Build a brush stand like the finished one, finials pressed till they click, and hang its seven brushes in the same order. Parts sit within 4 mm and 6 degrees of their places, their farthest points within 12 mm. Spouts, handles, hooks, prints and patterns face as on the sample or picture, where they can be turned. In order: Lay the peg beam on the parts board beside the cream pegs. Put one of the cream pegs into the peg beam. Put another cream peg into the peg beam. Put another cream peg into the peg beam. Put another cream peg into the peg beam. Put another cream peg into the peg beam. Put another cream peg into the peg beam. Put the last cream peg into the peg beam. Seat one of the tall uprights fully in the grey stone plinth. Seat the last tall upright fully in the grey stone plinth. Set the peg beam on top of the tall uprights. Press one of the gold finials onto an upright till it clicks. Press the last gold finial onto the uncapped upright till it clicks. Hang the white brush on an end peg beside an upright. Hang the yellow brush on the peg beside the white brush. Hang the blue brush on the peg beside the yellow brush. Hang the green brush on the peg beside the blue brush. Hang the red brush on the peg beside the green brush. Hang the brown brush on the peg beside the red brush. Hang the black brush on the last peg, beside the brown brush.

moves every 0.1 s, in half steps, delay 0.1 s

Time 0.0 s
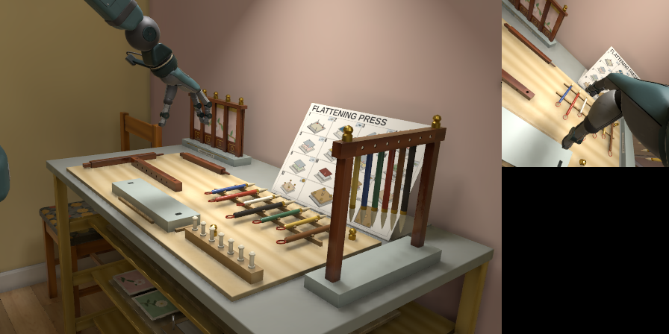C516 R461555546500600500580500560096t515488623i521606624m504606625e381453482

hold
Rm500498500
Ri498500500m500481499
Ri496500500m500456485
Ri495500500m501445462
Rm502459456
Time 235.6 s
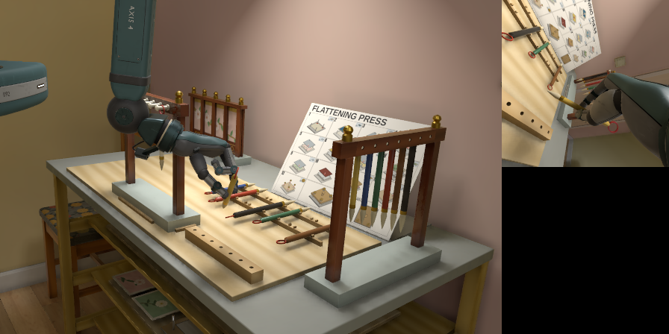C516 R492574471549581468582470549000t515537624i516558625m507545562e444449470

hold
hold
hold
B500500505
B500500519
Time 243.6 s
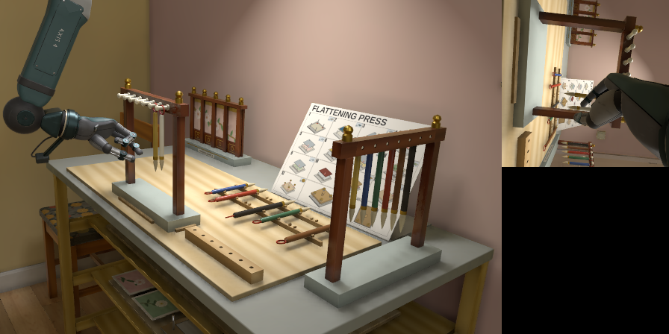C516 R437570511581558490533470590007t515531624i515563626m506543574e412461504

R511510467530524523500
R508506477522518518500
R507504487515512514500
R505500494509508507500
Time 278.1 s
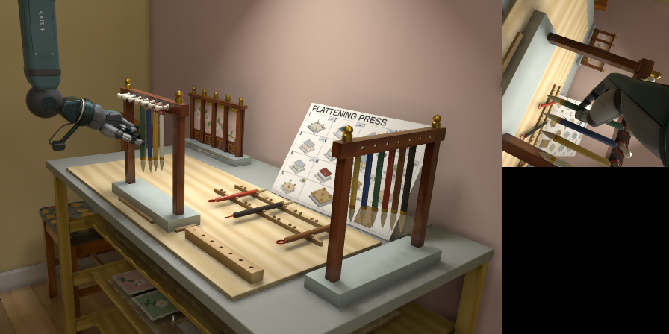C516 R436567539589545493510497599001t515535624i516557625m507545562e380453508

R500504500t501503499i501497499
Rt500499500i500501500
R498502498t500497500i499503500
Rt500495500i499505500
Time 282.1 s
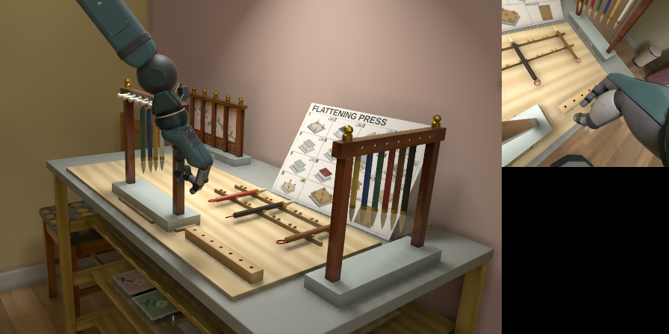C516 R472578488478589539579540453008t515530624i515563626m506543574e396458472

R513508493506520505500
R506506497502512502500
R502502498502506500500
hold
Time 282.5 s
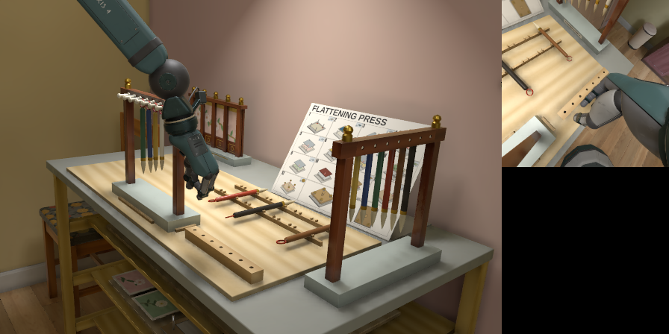C516 R475580487481587546568545443008t515530624i515563626m506543574e398462472

hold
hold
B504500503
B514500511
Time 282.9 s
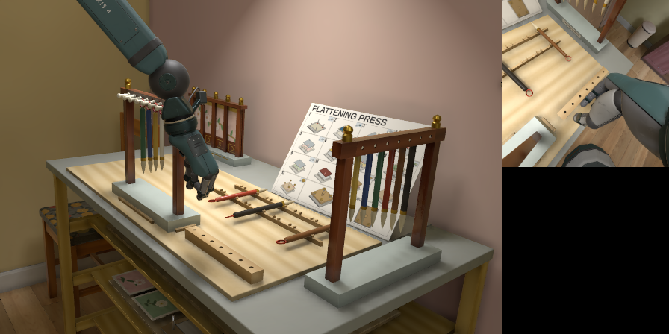C516 R475580487481587546568545442008t515530624i515563626m506543574e398462472

R502502500 B529501524
R506504503 B543502541
R505504507 B553503553
B560504556
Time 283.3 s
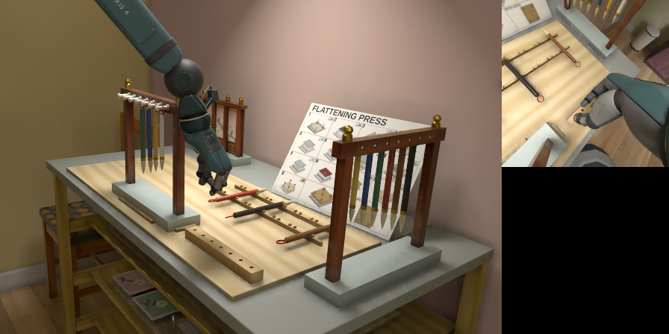C516 R483580498479587545570545445008t515530624i515563626m506543574e407462480

B563505558
R500500500 B563505556
B559505551
B552504543
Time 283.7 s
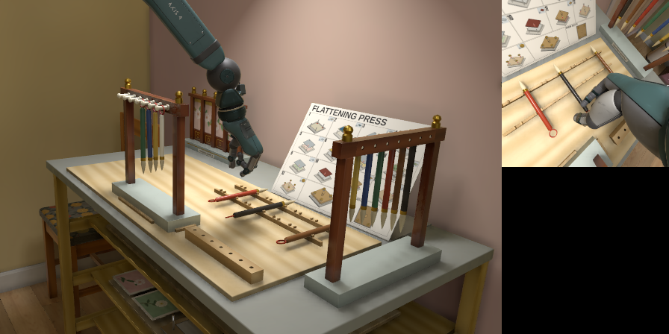C516 R498580536473587542578546456008t515530624i515563626m506543574e425462506

B540503533
B527503520
R496496496 B513502509
R499498494
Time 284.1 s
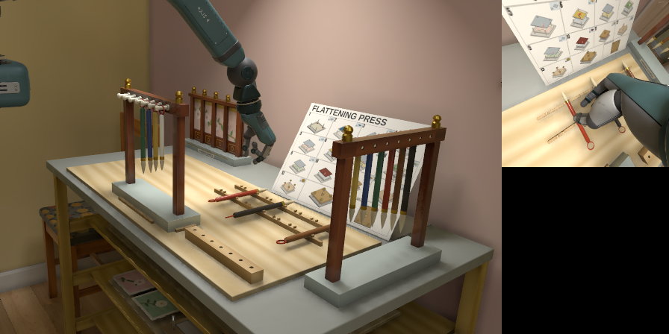C516 R505580563468587538582546465008t515530624i515563626m506543574e436462526

hold
hold
hold
hold
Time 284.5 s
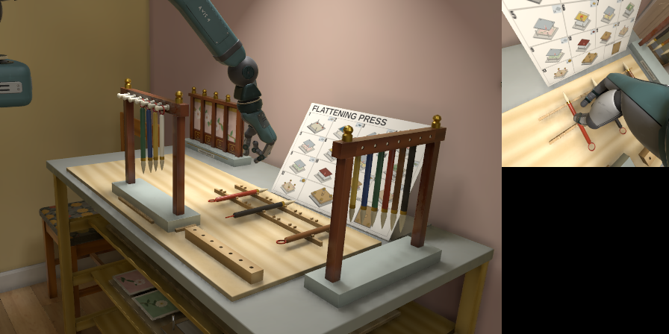C516 R506580563469587539582545465008t515530624i515563626m506543574e436462526

hold
R498506498502508498500 B500500500
R496514496506516499500
R491526493510530497500
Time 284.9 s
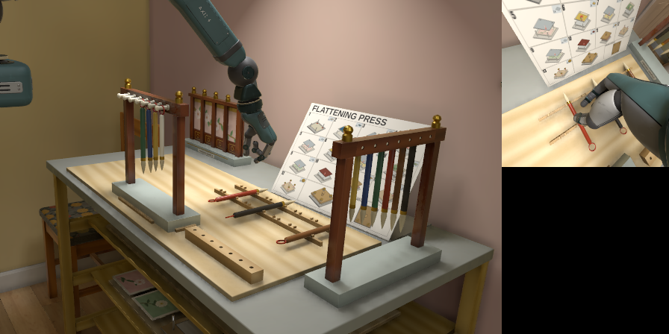C516 R506580563470587540581545463008t515530624i515563626m506543574e436462526

R489536489515544495500
R485548486521554496500
R483552486522556496500
R485550488522552496500
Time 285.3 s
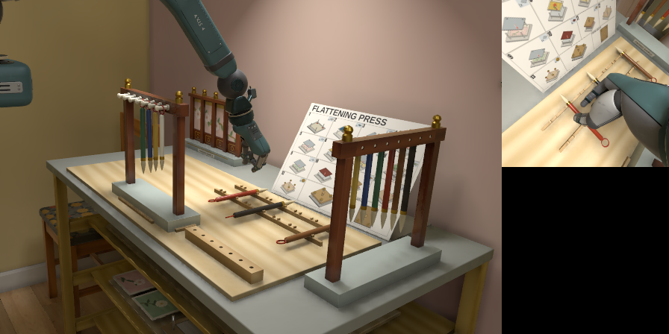C516 R504587562485582555569548447008t515530624i515563626m506543574e437463526

R487544489521544496500
R491540491514530497500
R494536495508518499500
R500528498504508500500
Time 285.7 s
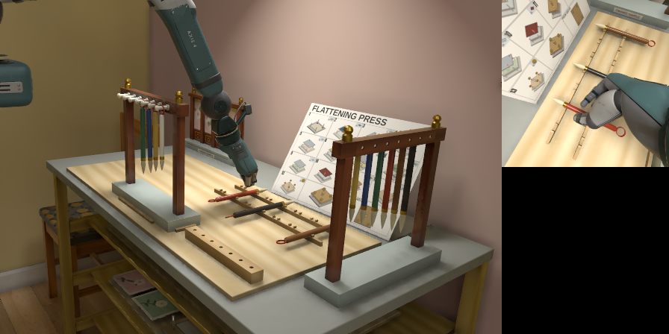C516 R502597560506574567552555434008t515530624i515563626m506543574e438468526

R500518498
R500508498
hold
R500500500
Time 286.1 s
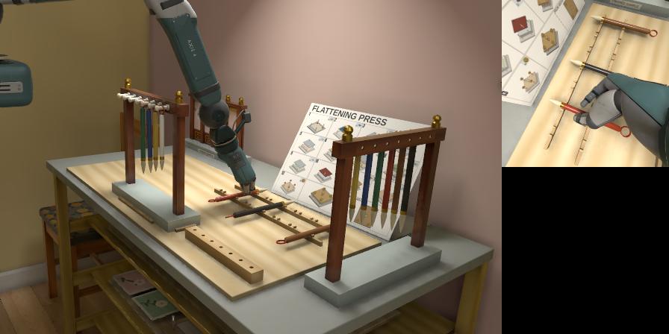C516 R502601560509573568549556433008t515530624i515563626m506543574e439471527

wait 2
R502514502
R501528506
R501530510500498500500
R501520512
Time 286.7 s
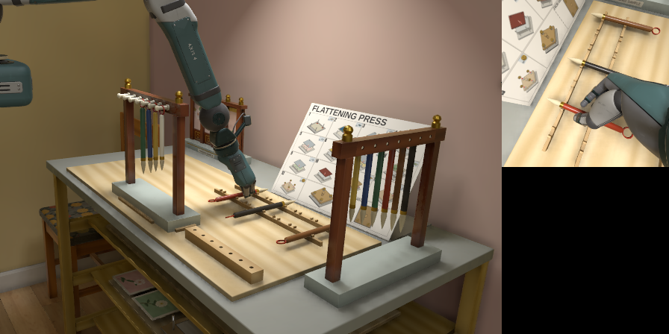C516 R502604561509573568549556434008t515530624i515563626m506543574e440474527

R501510508500498500500
R502506504t500505500i500494500
hold
R500502502t500505500i501493500
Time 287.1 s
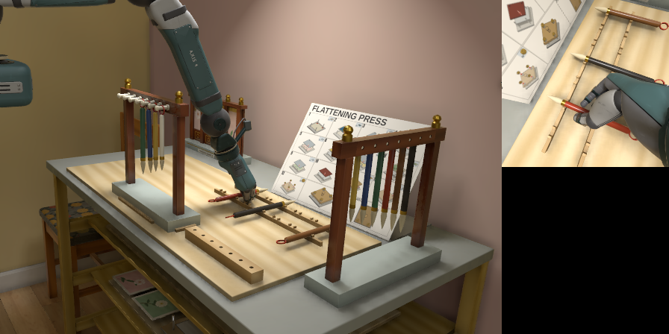C516 R502607562508573568550556434007t515531624i515562626m506543574e440477528

Rt500501500i501493500
Rt501504499i501495498
Rt501509497i502491496m500500498
Rt501514496i502489495m500500497
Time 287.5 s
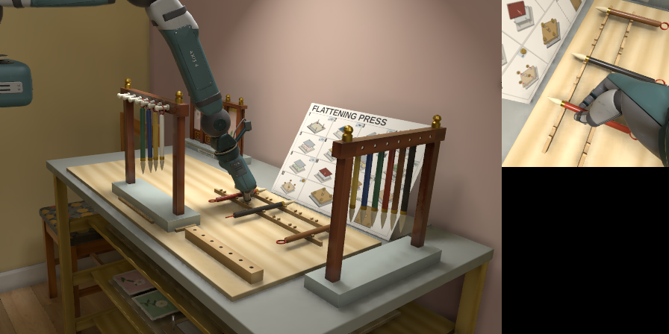C516 R502607562508573568550556434002t515533625i516557627m506543574e440477528

Rt501512496i501490496m500500497
R500500502t500507498i500494498m500500497
Rt501505498i501495498m500500497
Rm500500497
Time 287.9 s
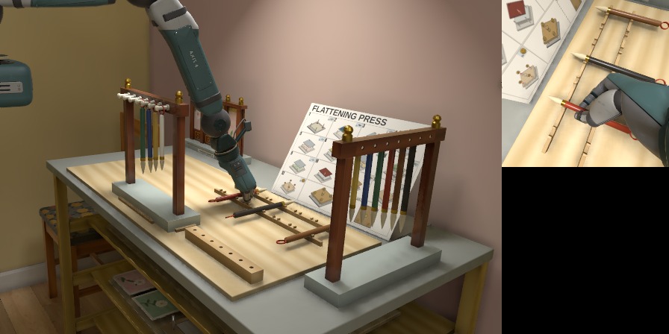C516 R502607563508573568550556434001t515534624i516557626m506543570e440477528

Rt500503499i500497499m500500499
Rt500501500i499500500m500500502
Rt500498500i500502500
Rt500496500i499504500
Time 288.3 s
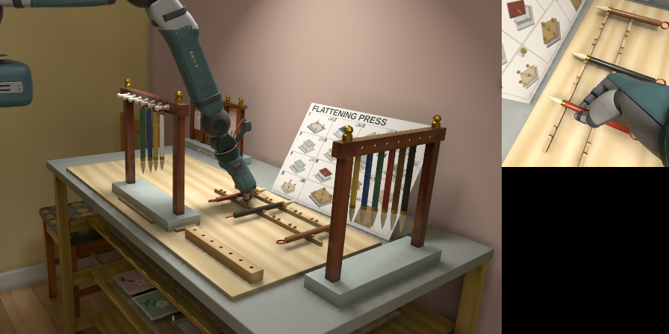C516 R502607563508573568550556434002t515533624i516558626m506544569e440477528

Rt500494500i499507500m500500501
Rt500496500m500500502
Rt500499500i500504500m500500502
Rm500500502
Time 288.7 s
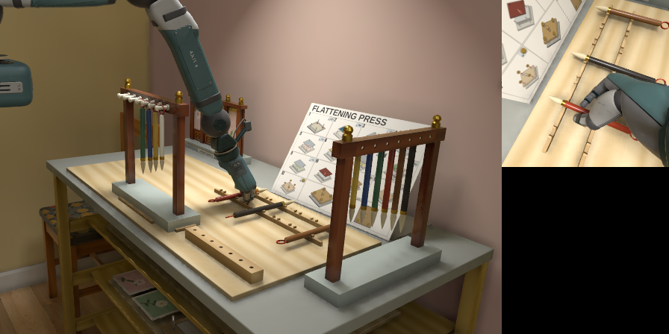C516 R502607563508573568550556434010t515528624i515563625m506544571e440477528

Rm500500502
hold
hold
Ri499502500
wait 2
Rt500505500i500497500
hold
Rt500505500i500496500
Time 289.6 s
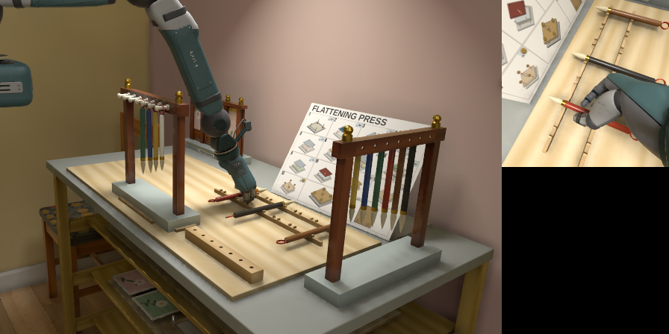C516 R502607563508573568550556434007t515531624i515563625m506543574e440477528

Rt500504500i500496500
Rt500499500i501496500
Rt500499500i501496500
Rt500502500i500499500
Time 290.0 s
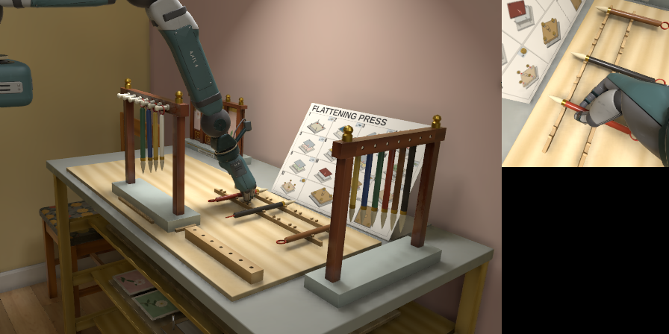C516 R502607563508573568550556434003t515533625i516559625m506543574e440477528

Rt500508498i500496499m500500499
Rt501512496i501493497m500500497
Rt501513496i502490496
Rt501508498i501493498m500500497
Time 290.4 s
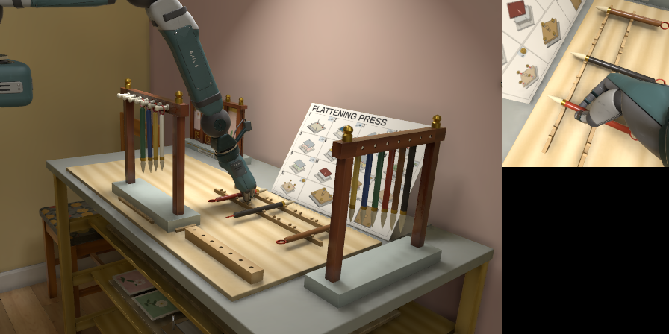C516 R502607563508573568550556434001t515535624i516558625m507544572e440477528

Rt500505499i500497499m500500497
Rm500500497
Rm500500497
Rm500500497
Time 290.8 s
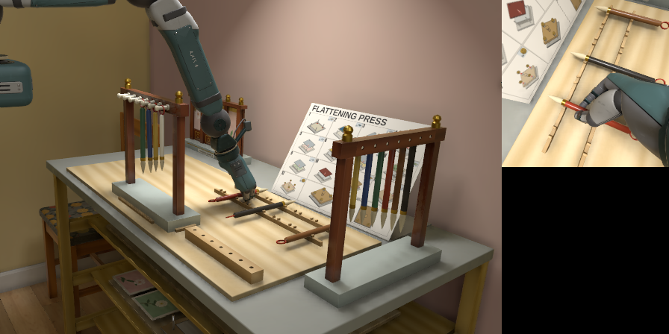C516 R502607563508573568550556434001t515535624i516558625m507544568e440477528

Rt500502499i500498499m500500499
Rt500499500i500499500m500500502
Rt500498500i500502500m500500502
Rt500496500i499504500
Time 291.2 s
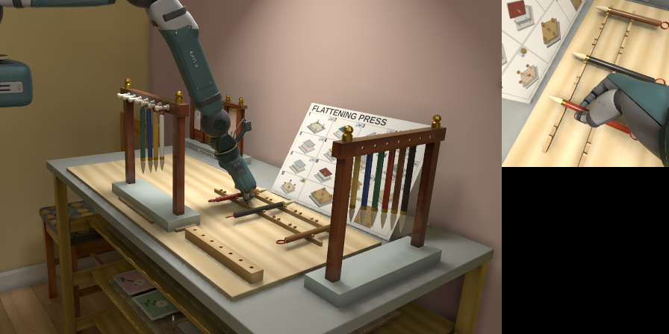C516 R502607563508573568550556434003t515533624i516559625m507544568e440477528

Rt500496500i499505500
Rm500500501
Ri500502500m500500502
Rm500499503
Ri500501500m500500502
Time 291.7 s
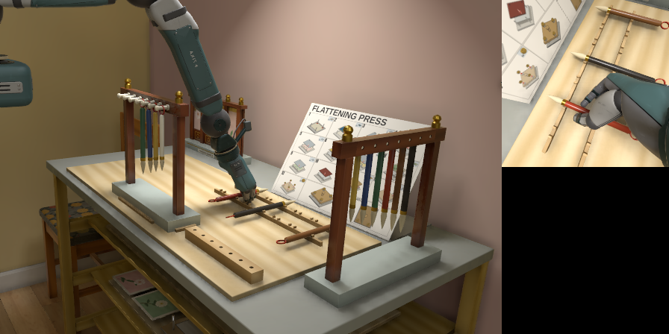C516 R502607563508573568550556434009t515529624i515563625m507543570e440477528

Rm500500502
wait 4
R500498500t500505500i500497500m499500502
hold
Rt500505500i500496500
Rt500505500i500496500
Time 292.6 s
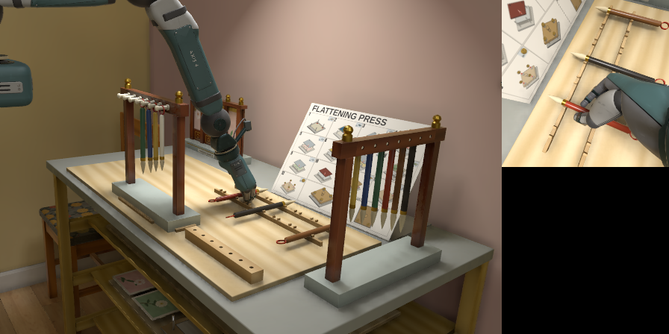C516 R502607563508573568550556434005t515533624i515562625m506543574e440477528

Rt500504500i500496500
Rt500501500i500499500
Rt501505498i501496498m500500499
Rt501509497i502492497m500500497
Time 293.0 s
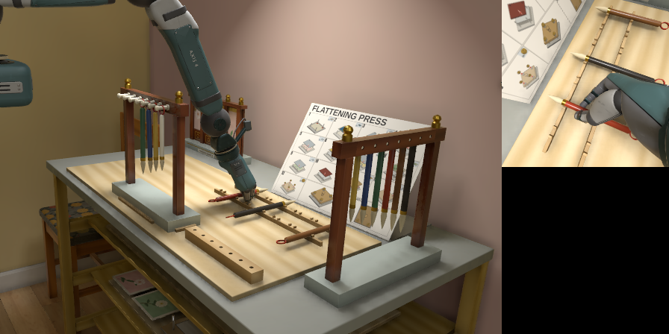C516 R502607563508573568550556434002t515535625i516560626m506543574e440477528

Rt501512496i502489496
Rm500500497
Rm500500497
Rm500500497
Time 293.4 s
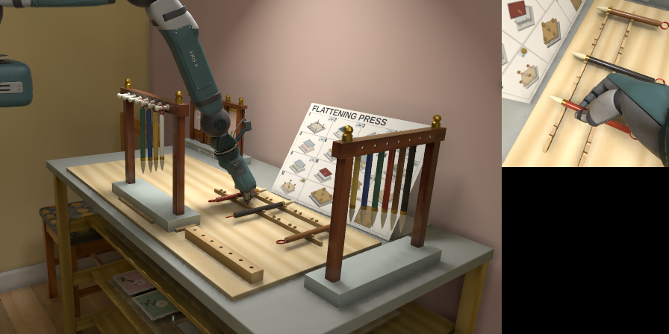C516 R502607563508573568550556434000t515536624i516558625m506544571e440477528

Rm500500497
hold
Rm500500497
R500492500
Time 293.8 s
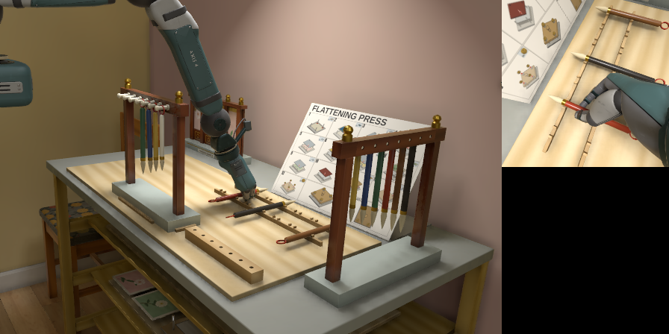C516 R502607563508573568550556434000t515536624i516558625m506544568e440477528

R500480500m500500497
R496458502498494500500
R489436509494486499500m500501498
R482426518490472497500
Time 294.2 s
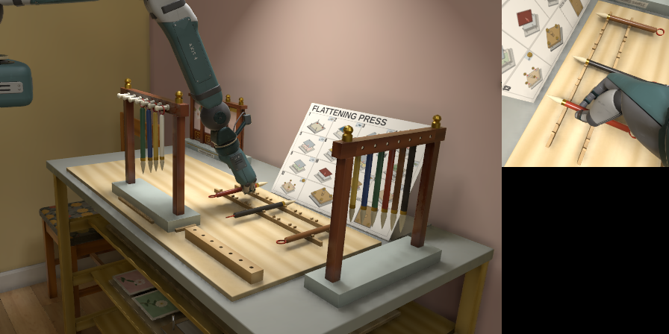C516 R502601563506573568552555435000t515536624i516559625m506544564e439473528

R471436529486456495500
R464450535483448492500
R460460536483444490500
R460468534483448490500
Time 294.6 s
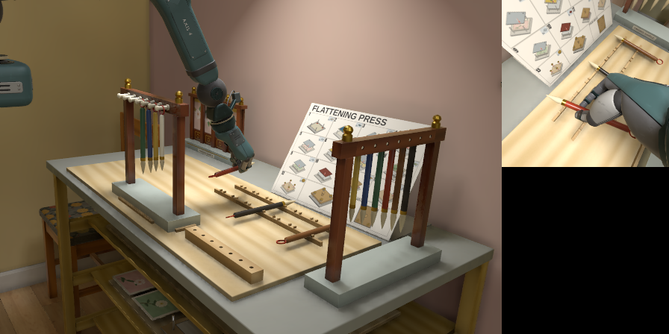C516 R495589568490580559573546449001t515536624i516559625m506545564e434461529

R465476529487456493500
R471484525489464493500
R478488518493474493500
R485492513496484496500
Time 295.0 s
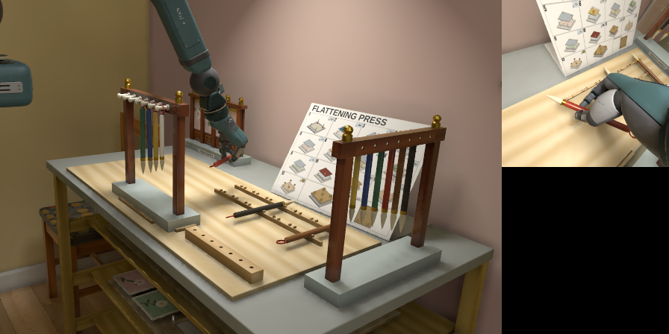C516 R488584573479586546588537470001t515536624i516559625m506545564e430456532

R491496507498490498500
R495498506
R498500502500498500500
hold
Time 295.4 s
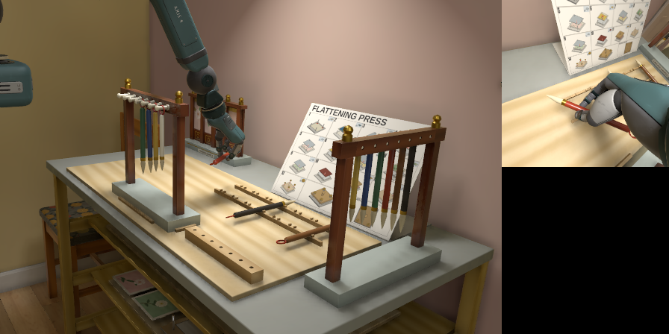C516 R486584574478587544590536475001t515536624i516559625m506545564e429454533

R500500500
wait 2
Rt502511496m500500499
B500500497
B500500487
B500500471
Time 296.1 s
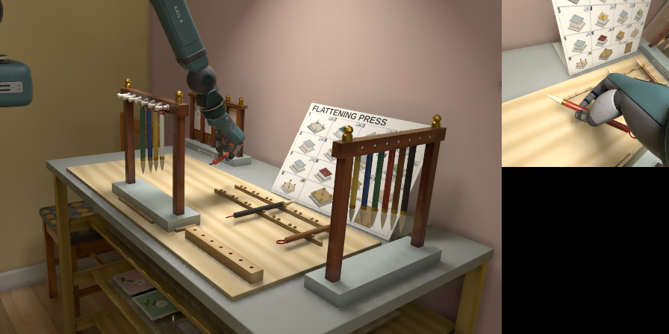C516 R486584574478587544590536475001t516536624i516559625m506545563e429454533

B500500456
R502500496 B500500443
B500500434
B500500427
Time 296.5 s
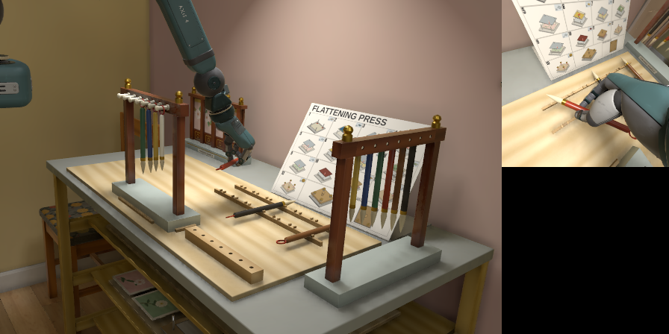C516 R495584558483587546587535465001t516536624i516559625m506545563e434454524

B500500425
R500498498500500500500 B500500424
B500500428
B500500435
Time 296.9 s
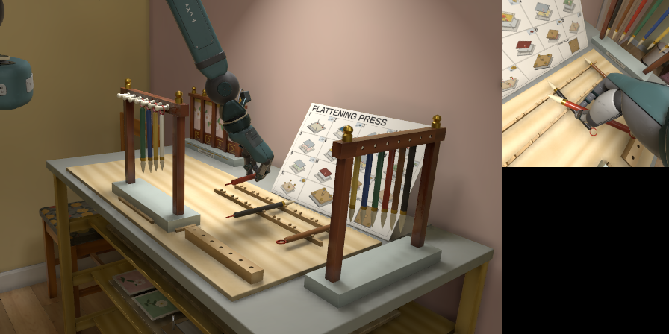C516 R507584525493587548577535447001t516536624i516559625m506545563e440454505

R500500502 B500500444
B500500456
B500500471
R498500502 B500500486
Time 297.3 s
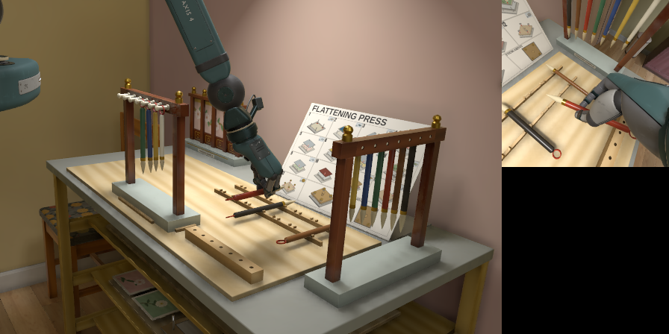C516 R511584499501587549567536435001t516536624i516559625m506545563e441454490

R500500504 B494500497
R500500502 B481500501
B466500501
B452500500
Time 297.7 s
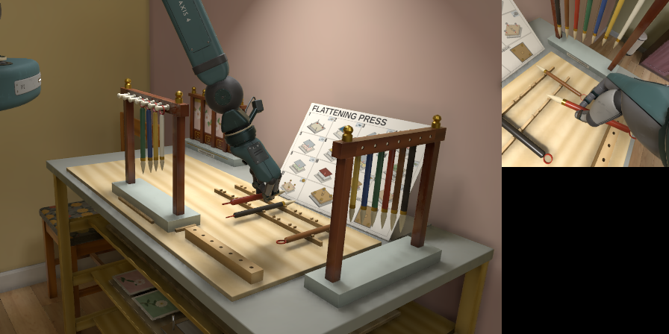C516 R510584495502587549566536434001t516536624i516559625m506545563e439454488

B443500500
B440500499
B443500499
B449500499
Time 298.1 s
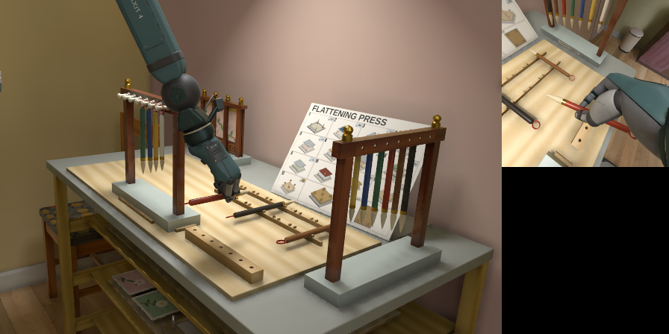C516 R487584491502587549566536433001t516536624i516559625m506545563e417454483

B459500500
B473500500
hold
hold
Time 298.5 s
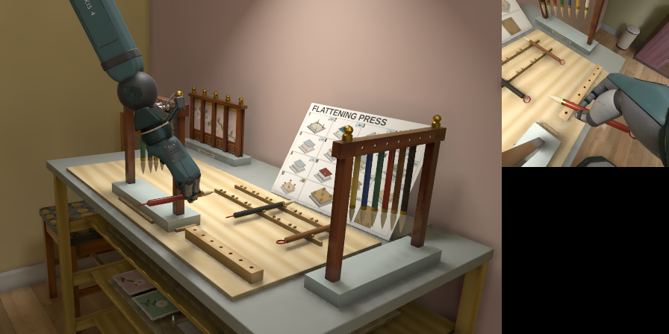C516 R469583487503587549566535433001t516536624i516559625m506545563e400454480

hold
hold
hold
hold
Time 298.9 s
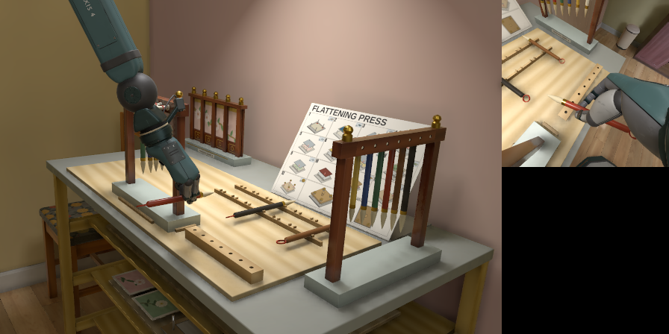C516 R470584487502587549566536433001t516536624i516559625m506545563e399454480

hold
R492498499496494498500
R480494496492484495500
R466492495485472490500
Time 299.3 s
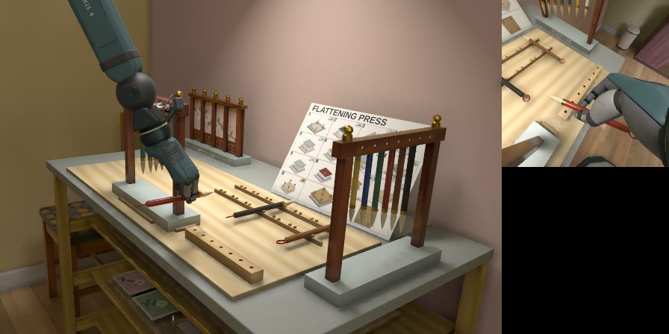C516 R469584487502588548567535434001t516536624i516559625m506545563e399454480

R454490495479462486500
R446488500476454483500
R443486506472450483500
R444486518470448481500
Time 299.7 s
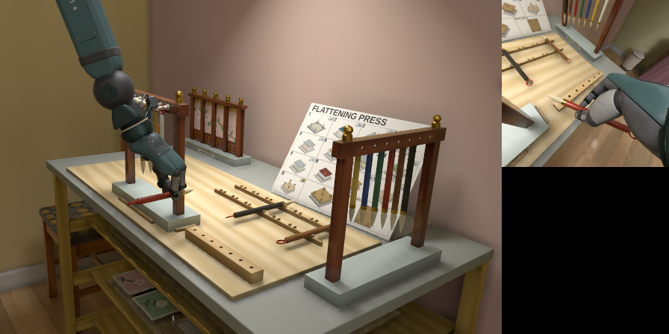C516 R460582486500593536584520450001t516536624i516559625m506545563e396449480

R449488529470448481500
R452490539470448483500
R457488548470448483500
R458490552470448481500
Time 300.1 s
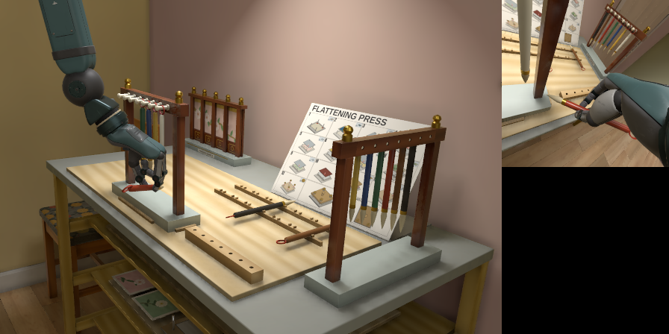C516 R450579490503599515598499482001t516536624i516559625m506545563e393444483

R458490554470448481500
R458490556468448481500
R460490558468450479500
R460492556470452477500
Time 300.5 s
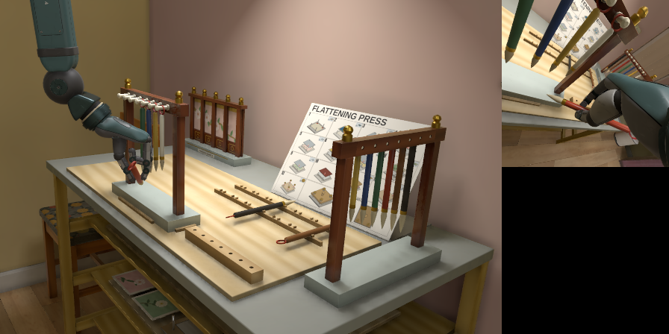C516 R441577499516599495597486521001t516536624i516559625m506545563e391442490

R458494556468452477500
R458494556468452475500
R460492556468452475500
R460492556469454473500
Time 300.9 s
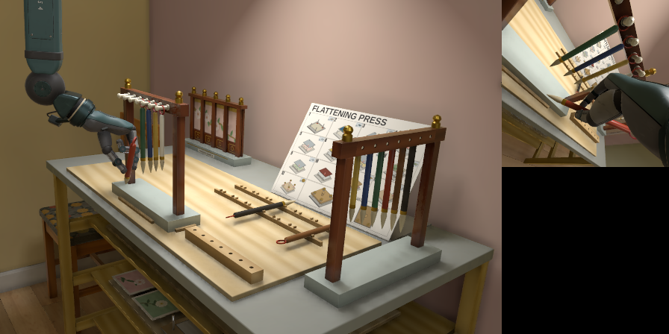C516 R434575510537591482580479557001t516536624i516559625m506545563e390443499

R458494556469454471500
R458496556469454469500
R462496554469456469500
R464496555469458467500
